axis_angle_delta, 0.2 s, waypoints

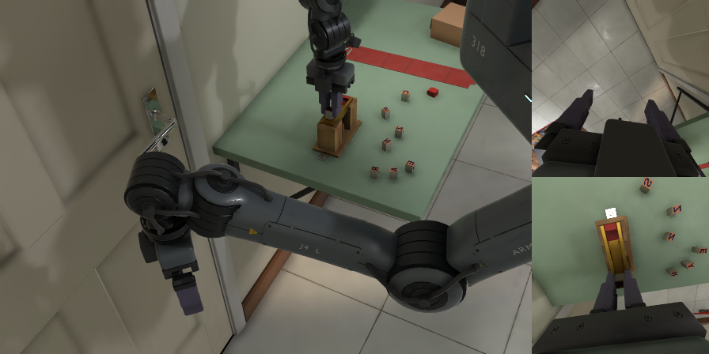R 169 -472 915, 0 0 -100, -70 71 0, 17. L 564 -14 1054, 0 0 -100, 0 -100 0, 94. Base. Camera 518 544 1806, -12 -69 -72, -96 26 -9

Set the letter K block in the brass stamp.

right position: 0.0 0.1 -0.8; rotation: 0.54 0.35 0.77 0.6; gripper: 0.0
left position: 0.0 0.0 0.0
base: 0.0 0.0 0.0
